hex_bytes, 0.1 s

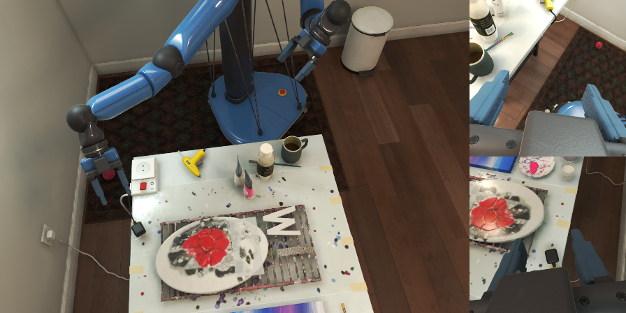R -370 891 408, 28 68 -67, -88 -10 -47, 58. L 148 905 875, -64 67 -36, -49 0 87, 94. Camera 1886, -4 86 50, 100 5 0

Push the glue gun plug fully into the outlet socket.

8008018008008008005A5800800800800800800000
